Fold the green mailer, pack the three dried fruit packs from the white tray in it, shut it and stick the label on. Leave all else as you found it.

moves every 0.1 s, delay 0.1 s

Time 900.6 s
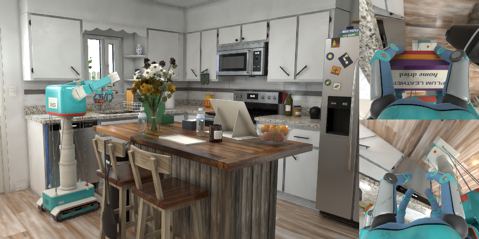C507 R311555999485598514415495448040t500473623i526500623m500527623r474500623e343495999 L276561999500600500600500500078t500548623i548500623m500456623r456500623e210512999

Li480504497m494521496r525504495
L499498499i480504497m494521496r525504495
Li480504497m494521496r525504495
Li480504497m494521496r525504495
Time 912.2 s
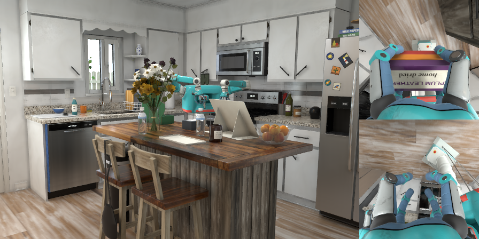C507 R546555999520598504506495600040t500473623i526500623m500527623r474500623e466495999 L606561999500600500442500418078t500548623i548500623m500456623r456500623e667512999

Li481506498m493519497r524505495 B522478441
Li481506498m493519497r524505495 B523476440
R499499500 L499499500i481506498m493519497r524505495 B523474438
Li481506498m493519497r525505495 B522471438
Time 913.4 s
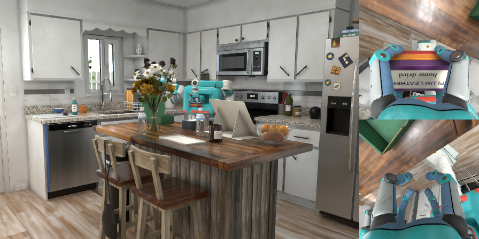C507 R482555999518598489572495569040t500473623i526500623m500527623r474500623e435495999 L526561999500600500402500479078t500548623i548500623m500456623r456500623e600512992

L500498501i481506498m493519497r525506495 B515449458
Li481506498m493519497r525506495 B514447465
Li481506498m493518497r524506495 B512445470
Li481506498m493518497r524506495 B510443475
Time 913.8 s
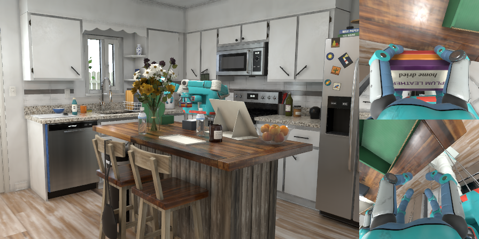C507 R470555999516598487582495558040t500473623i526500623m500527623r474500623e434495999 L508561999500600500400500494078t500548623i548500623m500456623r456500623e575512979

Li481506498m493518497r524506495 B508441481
Li481506498m493518497r525506495 B506440488
Li481506498m493518497r525506495 B504438494
Li481506498m493518497r524506495 B502437500
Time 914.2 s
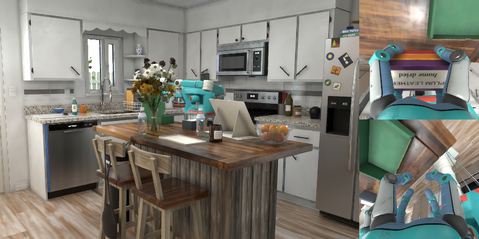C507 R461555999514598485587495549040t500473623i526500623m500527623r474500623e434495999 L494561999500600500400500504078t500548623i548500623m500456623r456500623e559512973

Li481506498m493518497r524506495 B500436507
L502497501i481506498m493518497r524506495 B498435515
R502498500 Li481506498m493518497r525506495 B502435518
L503498499i481506498m493518497r525506495 B513436504
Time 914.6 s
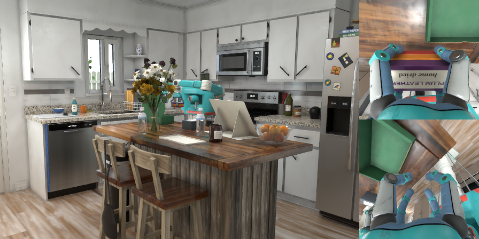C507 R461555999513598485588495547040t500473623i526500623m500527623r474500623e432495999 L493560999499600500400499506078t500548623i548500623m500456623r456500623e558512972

Li481506498m493518497r524506495 B529437507
Li481506498m492518497r524506495 B536438518
Li481506498m492518497r524506495 B534439521
Li481506498m492518497r525506495 B524439522
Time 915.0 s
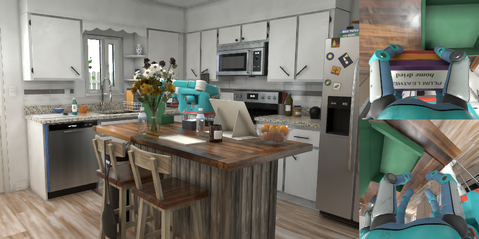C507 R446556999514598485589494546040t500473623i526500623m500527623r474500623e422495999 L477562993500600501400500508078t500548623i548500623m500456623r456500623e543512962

Li481506498m492518497r525506495
Li481506498m492518497r524506495
Li481506498m492518497r524506495
Li481506498m492518497r524506495
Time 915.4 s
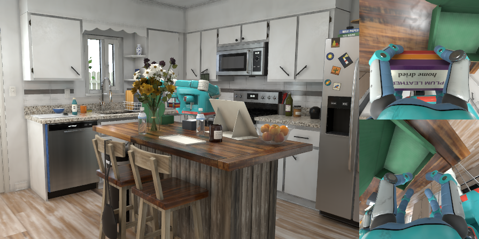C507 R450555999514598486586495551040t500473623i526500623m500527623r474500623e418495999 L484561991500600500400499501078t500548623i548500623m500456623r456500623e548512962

Li481506498m492518497r524506495
Li481506498m492518497r525506495
Li481506498m492518497r525506495
Li481506498m492518497r524506495
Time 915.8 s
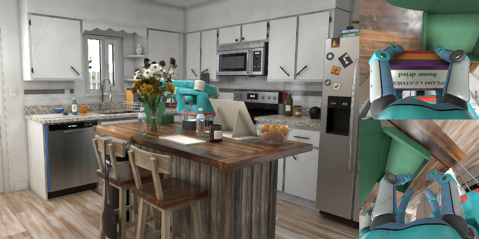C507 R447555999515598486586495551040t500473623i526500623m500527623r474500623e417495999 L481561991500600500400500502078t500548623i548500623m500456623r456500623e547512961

Li481506498m492518497r524506495
Li481506498m492518497r524506495
R498499502499498501500t500505500i495500500m500495500r505500500 L499499502500498500500i481506498m492518497r524506495 B500500505
R495499503496492504500t500504499i494500498m500494498r506500498 L498500501500490500500i481506498m492518497r524506495
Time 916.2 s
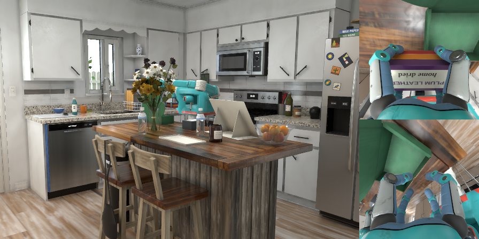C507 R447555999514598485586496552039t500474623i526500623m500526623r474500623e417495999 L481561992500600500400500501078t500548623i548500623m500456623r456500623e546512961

R491500502494486507500t500501500i499500500m500499500r501500500 L498501501500482500500i481506498m492518497r525506495
R487499513492484509500t500503499i495500498m500495498r504500498 L491500509500481500500i481506498m492518497r525506495
R485499520492486509500t500509496i487500495m500488495r512500495 L487497516499483500500i481506498m492518497r524506495
R485500516492486508500t500501500i500500501m500501500r499500500 L488499511500482500500i481506498m492518497r524506495
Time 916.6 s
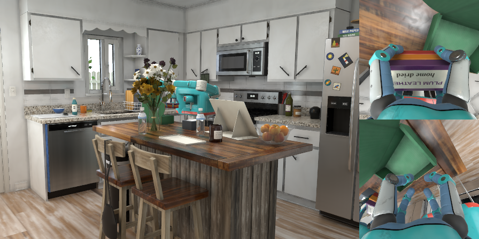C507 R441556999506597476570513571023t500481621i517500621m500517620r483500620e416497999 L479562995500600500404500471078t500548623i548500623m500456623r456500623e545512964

R485501511493486508500t500504499i493500498m500493498r507500498 L490501507500481500500i481506498m492518497r524506495
R485500512493485508500t500497502i503500502m500504502r496500502 L490502508500482500500i481506498m492518497r525506495
R487499514492485508500t500504499i493500497m500493498r507500498 L490500510500482500500i481506498m492518497r525506495
R487499513492485509500t500497502i506500502m500505503r495500503 L491500509500481500500i481506498m492518497r524506495
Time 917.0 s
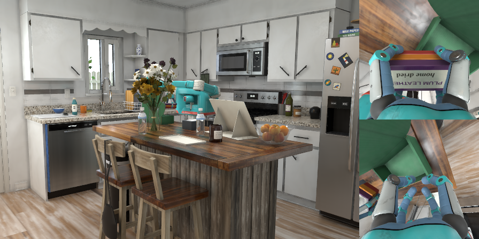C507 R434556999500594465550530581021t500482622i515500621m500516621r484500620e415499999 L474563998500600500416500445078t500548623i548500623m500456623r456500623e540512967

R486500511492485509500 L491500508500481501500i481506498m492518497r524506495
R486501511493485508500 L491501508500482501500i481506498m492518497r524506495
R486500512493485508500m500503501r497500501 L490501509500482500500i481506498m492518497r525506495
R486499512492485508500 L489502510500482500500i481506498m492518497r525506495
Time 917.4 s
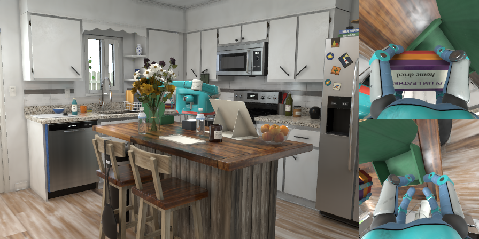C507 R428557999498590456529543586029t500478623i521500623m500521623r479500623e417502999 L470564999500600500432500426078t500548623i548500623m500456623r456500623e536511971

R486500512492486508500 L489502510500482500500i481506498m492518497r524506495
R486500512492486509500 L488503510500481500500i481506498m492518497r524506495
R486500511492485509500 L486504511500481500500i481507498m492518497r524506495
R487500508492485508500 L484506512500482500500i481507498m492518497r525506495
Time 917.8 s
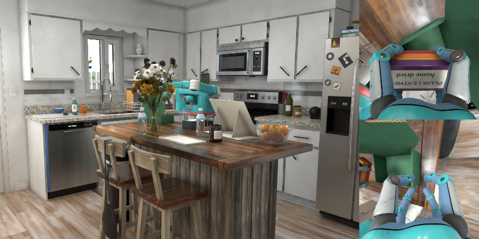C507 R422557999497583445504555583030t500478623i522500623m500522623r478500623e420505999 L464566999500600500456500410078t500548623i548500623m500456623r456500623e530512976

R486500506493485508500 L481507512500482500500i481507498m492518497r525506495
R487500503493485508500 L478510513500482500500t499484497i481507498m492518497r524506495
R487499500492485508500 L476513515500483500500i481507498m492518497r524506495
R487499498492485509500 L477517515500484501500i481507498m492518497r524506495
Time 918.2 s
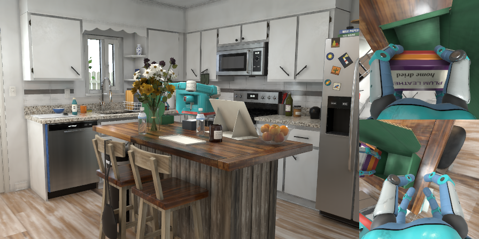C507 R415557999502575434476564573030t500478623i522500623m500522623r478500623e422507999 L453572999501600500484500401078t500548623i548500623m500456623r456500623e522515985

R488500496492485509500 L480521512499486501500i481507498m492518497r524506495
R489500492492485509500 L488527507499492500500i481507498m492518497r524506495
R489499490492485509500 L495532503500497500500i481507498m492518497r524506495
R489498489492485508500 L500534501i481507498m492518497r524506495
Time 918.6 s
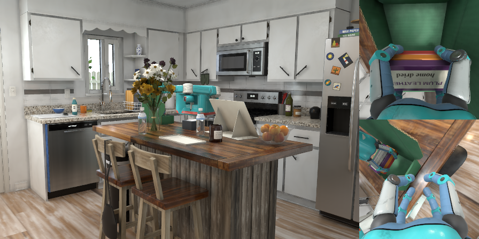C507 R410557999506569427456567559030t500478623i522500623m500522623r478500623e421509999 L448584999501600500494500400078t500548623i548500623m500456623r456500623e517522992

R489499488492485508500 L501532500i481507498m492518497r524506495
R489499488492484509500 L501526501i482507498m492518497r524506495
R488499488493485509500e492508488 L500520501i482507498m492518497r524506495
R489499488493485509500 L501515500i482507498m492518497r524506495
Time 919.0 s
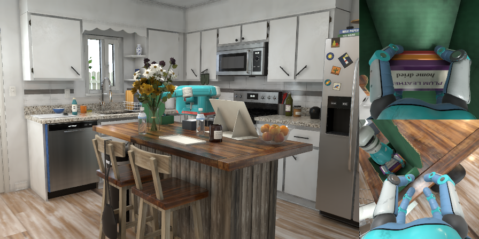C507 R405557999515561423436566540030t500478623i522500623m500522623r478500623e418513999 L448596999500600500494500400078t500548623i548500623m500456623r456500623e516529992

R489498488492485509500 L501510500i481507498m492518497r524506495
R489499488492485509500 L501504501i481507498m492518497r524506495
R490499490493487508500 Li482507498m492518497r524506495
R495499494496492505500 Li482507498m492518497r524506495
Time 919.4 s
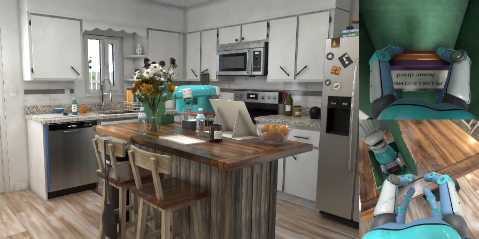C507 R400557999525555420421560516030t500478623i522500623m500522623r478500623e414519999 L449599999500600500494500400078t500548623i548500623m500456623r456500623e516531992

Li482507498m492518497r524507495
Li482507498m492518497r524507495
Li482507498m492518497r524507495
Li482507498m492518497r524507495
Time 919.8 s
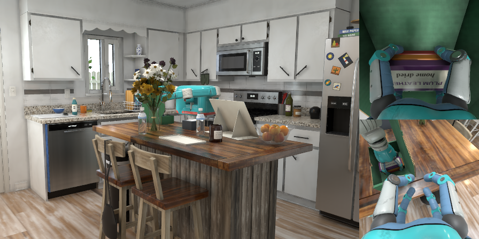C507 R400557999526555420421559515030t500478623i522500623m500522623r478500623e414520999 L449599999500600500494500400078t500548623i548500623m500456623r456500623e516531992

Lt499486499i483503499m496516498r522503496
Lt500494500i492503500m497507499r510503499
Lt500501500i501500500m500499500r499500500
Lt500502500i502500500m500498500r498500500
Lt500503500i503500500m500498500r498500500
Lt500503500i503500500m500497500r497500500
Lt500507500i507500500m500491500r491500500
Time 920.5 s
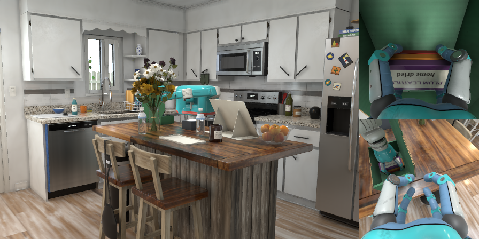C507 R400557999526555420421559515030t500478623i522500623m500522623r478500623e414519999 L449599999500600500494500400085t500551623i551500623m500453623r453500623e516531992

Li507500500m500490500r490500500
Lt500503500i504500500m500493500r493500500
Li499500500m500498500r498500500
Lt500499500i498500500
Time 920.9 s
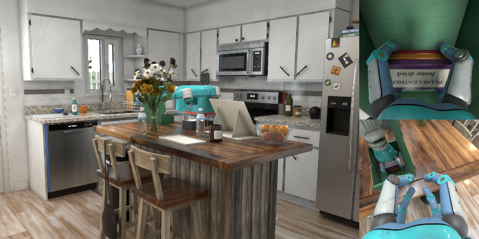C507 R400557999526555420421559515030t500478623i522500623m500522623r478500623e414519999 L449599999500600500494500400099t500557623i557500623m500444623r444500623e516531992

L501494500t500499500
L501486500
L500475501
L501466501
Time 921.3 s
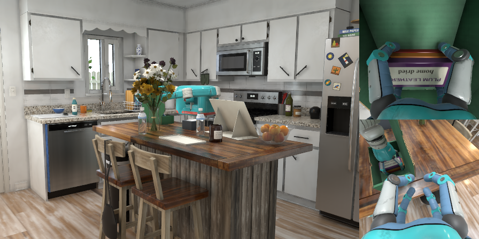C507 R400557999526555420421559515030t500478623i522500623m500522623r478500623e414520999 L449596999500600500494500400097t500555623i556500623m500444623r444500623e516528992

L501460501
L501456501
L501467500
L501485501
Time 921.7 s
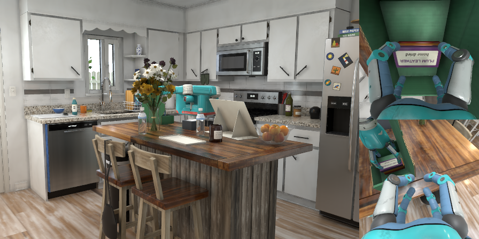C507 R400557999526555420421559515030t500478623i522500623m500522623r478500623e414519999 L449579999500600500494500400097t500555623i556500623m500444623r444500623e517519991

hold
hold
L511491492503500503500t500499500i498500500
L522482483507500506500t500490500i490500500m500509500r509500500
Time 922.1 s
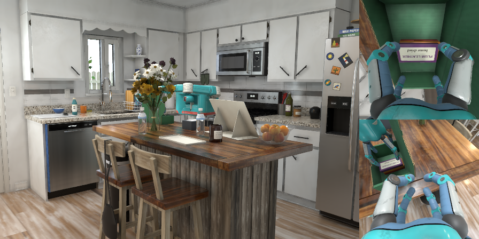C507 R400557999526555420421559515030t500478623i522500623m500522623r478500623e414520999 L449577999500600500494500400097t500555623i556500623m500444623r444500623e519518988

L529476476510500509500t500489500i488500500m500511500r511500500
L530472475512500510500t500490500i488500500m500511500r511500500
L529467475514500512500t500494500i488500500m500511500r511500500
L526463475517500515500t500496500i488500500m500512500r512500500
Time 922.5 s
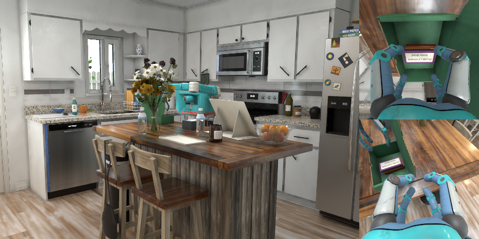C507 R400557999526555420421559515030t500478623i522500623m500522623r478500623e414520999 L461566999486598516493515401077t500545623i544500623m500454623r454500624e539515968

L524461476519500517500t500496500i488500500m500512500r512500500
L521459476521500519500t500491500i488500500m500512500r512500500
L519458477522501520500t500488501i488500500m500513500r513500500
L518459477522501520500t500488500i495500500m500511500r512500500
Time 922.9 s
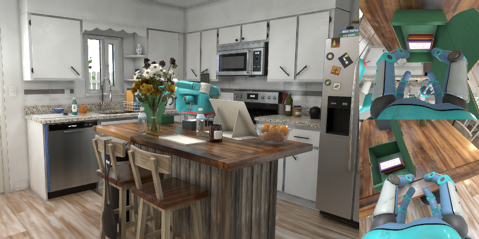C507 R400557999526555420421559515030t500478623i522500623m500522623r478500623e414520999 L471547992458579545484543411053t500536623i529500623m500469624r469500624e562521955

L513463477522501519500t500488500i495500500m500506500r506500500
L505469476522500519500t500496499i494500498m500506498r506500498
L491480476522500519500t500485494i476500490m500522490r522500490
L478490475521500519500t500497499i496500499m500505498r505500498
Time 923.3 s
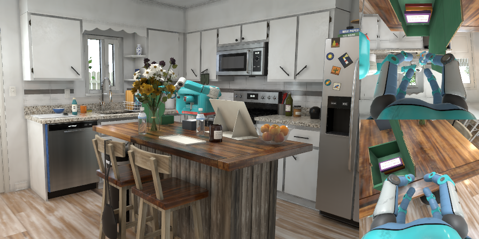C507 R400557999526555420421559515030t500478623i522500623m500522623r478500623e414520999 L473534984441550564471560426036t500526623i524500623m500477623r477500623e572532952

L469497475520501519500t500487495i484500493m500517492r517500492
L469500478519500517500t500504503i510500504m500490504r490500504
L481501487512500510500m500491504
R501498501 L494499496504500504500i511500505
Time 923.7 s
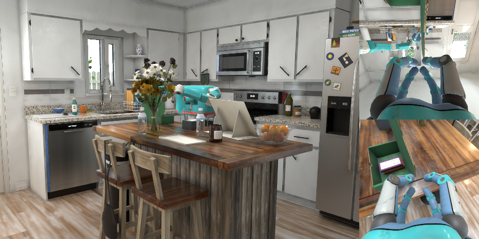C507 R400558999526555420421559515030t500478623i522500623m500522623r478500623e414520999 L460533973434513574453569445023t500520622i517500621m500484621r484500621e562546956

hold
hold
hold
hold
